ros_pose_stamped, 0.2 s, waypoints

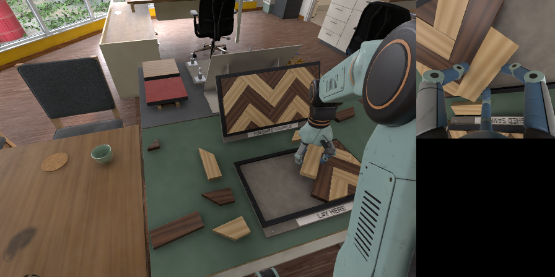R 370 -269 62, -13 -12 -98, 70 70 -18, 62, tips 0 -42 147, 32 20 146, -30 19 146. Base. Camera 57 188 601, 66 -19 -72, -27 -96 0
pose: {position: {x: 0.3700, y: -0.2691, z: 0.0618}, orientation: {x: -0.381, y: -0.920, z: 0.081, w: 0.035}}
gripper: {position: 0.0615}
thumb: {thumb_x: 0.0000, thumb_y: -0.0420, thumb_z: 0.1469}
index: {index_x: 0.0324, index_y: 0.0203, index_z: 0.1460}
middle: {middle_x: -0.0304, middle_y: 0.0195, middle_z: 0.1459}
base: {forward: 0.0000, left: 0.0000, turn_left: 0.000}

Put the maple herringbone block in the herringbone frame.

pose: {position: {x: 0.3714, y: -0.2705, z: 0.0599}, orientation: {x: -0.378, y: -0.924, z: 0.051, w: 0.020}}
gripper: {position: 0.0466}
thumb: {thumb_x: 0.0000, thumb_y: -0.0368, thumb_z: 0.1460}
index: {index_x: 0.0319, index_y: 0.0168, index_z: 0.1457}
middle: {middle_x: -0.0291, middle_y: 0.0158, middle_z: 0.1452}
base: {forward: -0.0001, left: -0.0001, turn_left: 0.000}
